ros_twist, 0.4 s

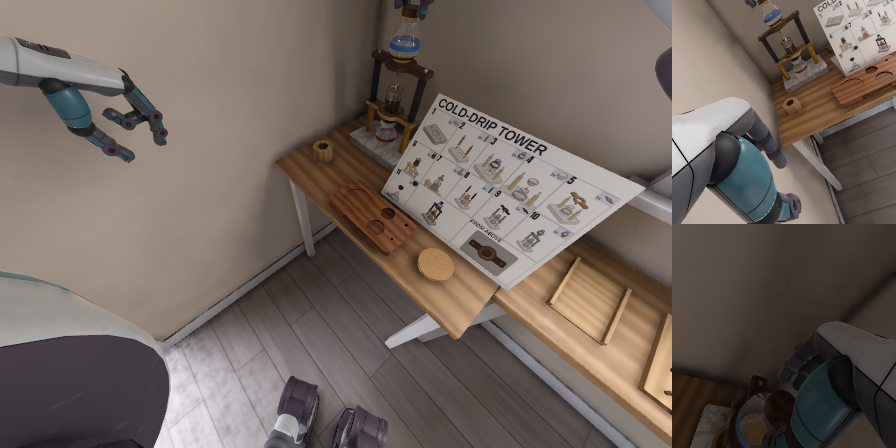R 952 112 402, -1 2 -100, 71 70 1, 64, tips 21 16 153, 30 99 155, 5 100 155. L 420 479 293, 0 0 -100, -94 35 0, 22, tips 21 -29 154, 22 -87 155, 9 -55 93. Base. Camera 221 25 552, 52 19 -83, 35 -94 0

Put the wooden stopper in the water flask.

right_twist: {linear: {x: -0.122, y: -0.015, z: 0.080}, angular: {x: 0.00, y: 0.00, z: 0.00}}
right_gripper: {position: 0.064}
right_thumb: {thumb_x: 0.000, thumb_y: 0.000, thumb_z: 0.000}
right_index: {index_x: 0.000, index_y: 0.000, index_z: 0.000}
right_middle: {middle_x: 0.000, middle_y: 0.000, middle_z: 0.000}
left_twist: {linear: {x: 0.000, y: 0.000, z: 0.000}, angular: {x: 0.00, y: 0.00, z: 0.00}}
left_gripper: {position: 0.021}
left_thumb: {thumb_x: 0.000, thumb_y: 0.000, thumb_z: 0.000}
left_index: {index_x: 0.000, index_y: 0.000, index_z: 0.000}
left_middle: {middle_x: 0.000, middle_y: 0.000, middle_z: 0.000}
cmd_vel: {linear: {x: 0.000, y: 0.000}, angular: {z: 0.000}}
